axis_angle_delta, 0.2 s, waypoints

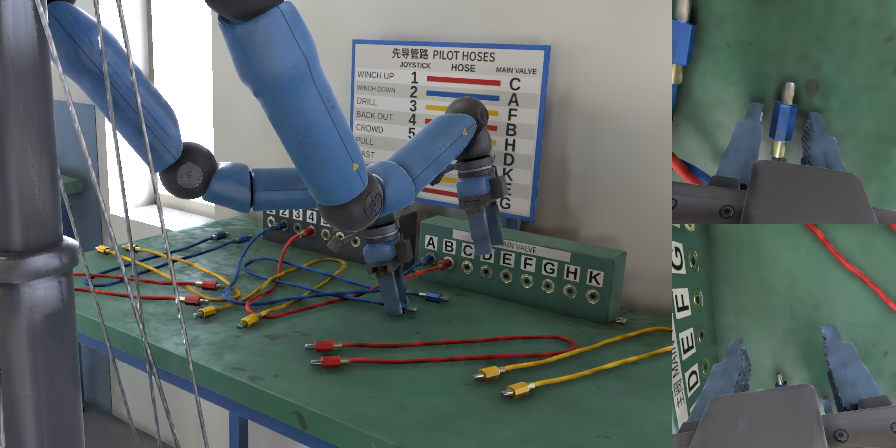R 595 -306 139, 4 -25 -97, -98 -18 0, 60. L 510 -174 15, 8 -25 -97, -96 -29 -1, 34. Base. Camera -579 -870 495, 77 59 -25, 62 -79 2

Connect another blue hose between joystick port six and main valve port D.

right position: 0.0 0.0 0.0
left position: 0.0 0.0 0.1; rotation: -0.90 -0.07 0.42 0.3; gripper: 0.0
base: 0.0 0.0 0.0
